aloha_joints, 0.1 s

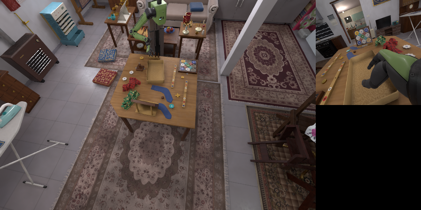R joints -23 47 128 -51 115, 458 -304 202, 63 43 -64, 56 -83 0, 24, tips 15 20 124, 15 74 125, 6 43 74, -10 40 66. Torso joints 752. Base. Camera 1900 -870 1482, -45 19 -87, 43 90 -3
[-0.402, 0.817, 2.242, -0.884, 2.004, 0.25, 0.015, 0.020, 0.124, 0.015, 0.074, 0.125, 0.006, 0.043, 0.074, -0.010, 0.040, 0.066, 0.752, 0.000, 0.000, 0.000]

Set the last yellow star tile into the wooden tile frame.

[-0.398, 0.811, 2.242, -0.888, 1.997, 0.25, 0.015, 0.020, 0.124, 0.015, 0.074, 0.125, 0.006, 0.043, 0.074, -0.010, 0.040, 0.066, 0.752, -0.030, 0.002, -0.111]
